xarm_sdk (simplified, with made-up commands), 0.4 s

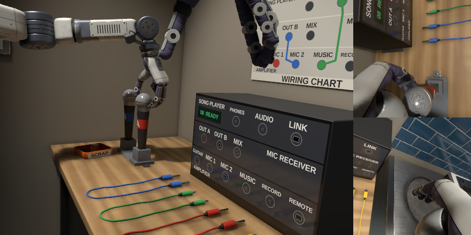R 643 -2 350, 0 0 -100, 100 0 0, 96, tips 15 -12 123, 21 106 124, 4 106 125, -13 107 122, -28 104 102. L 527 595 215, -38 27 -88, -80 39 46, 46, tips 15 -16 124, 24 -77 125, 6 -77 125, -10 -43 56, -22 -41 51. Camera 583 -385 334, 5 98 -17, 100 -4 6
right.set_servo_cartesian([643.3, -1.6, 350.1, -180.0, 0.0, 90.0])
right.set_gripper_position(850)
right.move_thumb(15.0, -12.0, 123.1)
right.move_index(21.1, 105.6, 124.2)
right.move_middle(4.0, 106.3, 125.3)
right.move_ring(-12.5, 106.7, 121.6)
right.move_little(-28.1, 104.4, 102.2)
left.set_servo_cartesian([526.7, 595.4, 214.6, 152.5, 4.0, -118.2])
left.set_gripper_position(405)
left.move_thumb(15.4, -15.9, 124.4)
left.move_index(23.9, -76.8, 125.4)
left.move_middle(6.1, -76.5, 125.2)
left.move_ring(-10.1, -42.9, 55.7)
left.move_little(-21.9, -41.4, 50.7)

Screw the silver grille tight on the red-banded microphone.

right.set_servo_cartesian([643.1, -1.4, 349.9, -180.0, 0.0, 90.0])
left.set_servo_cartesian([524.2, 595.4, 213.7, 152.6, 3.6, -170.0])
left.set_gripper_position(276)
left.move_thumb(17.3, -40.8, 119.3)
left.move_index(22.6, -65.0, 123.5)
left.move_middle(6.1, -64.6, 122.1)
left.move_ring(-10.6, -42.3, 56.1)
left.move_little(-21.5, -41.4, 50.8)
